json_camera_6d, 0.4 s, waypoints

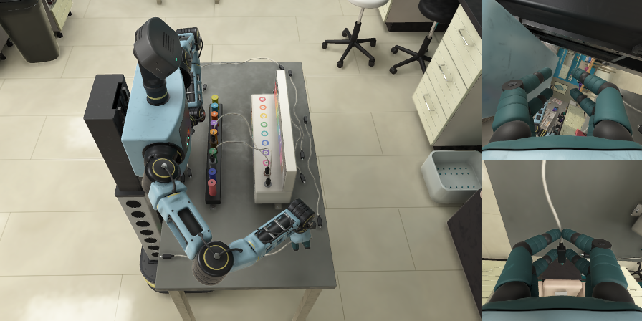R 196 269 1299, 10 52 85, -16 -83 53, 0, tips 19 -8 129, 19 7 129, -19 12 131, -19 -13 131. L -268 -76 1428, -35 52 -78, -33 71 62, 27, tips 18 22 132, 19 -22 131, -19 -22 131, -19 22 131. Base. Camera 1306, 0 -58 -82
{"right": {"position": [0.196, 0.269, 1.299], "rotation": [-0.981, 0.194, 0.002, -0.164, -0.833, 0.528], "gripper": 0.000, "thumb": [0.019, -0.008, 0.129], "index": [0.019, 0.007, 0.129], "middle": [-0.019, 0.012, 0.131], "ring": [-0.019, -0.013, 0.131]}, "left": {"position": [-0.268, -0.076, 1.428], "rotation": [-0.877, -0.475, 0.069, -0.334, 0.707, 0.624], "gripper": 0.027, "thumb": [0.018, 0.022, 0.132], "index": [0.019, -0.022, 0.131], "middle": [-0.019, -0.022, 0.131], "ring": [-0.019, 0.022, 0.131]}, "base": [0.000, 0.000, 0.000]}

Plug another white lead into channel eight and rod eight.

{"right": {"position": [0.198, 0.269, 1.300], "rotation": [-0.981, 0.194, 0.002, -0.163, -0.834, 0.528], "gripper": 0.000, "thumb": [0.019, 0.010, 0.119], "index": [0.019, -0.020, 0.111], "middle": [-0.019, -0.021, 0.111], "ring": [-0.019, 0.022, 0.110]}, "left": {"position": [-0.265, -0.076, 1.429], "rotation": [-0.877, -0.476, 0.068, -0.335, 0.706, 0.624], "gripper": 0.027, "thumb": [0.018, 0.022, 0.131], "index": [0.019, -0.022, 0.131], "middle": [-0.019, -0.022, 0.131], "ring": [-0.019, 0.022, 0.131]}, "base": [-0.019, -0.003, -0.006]}
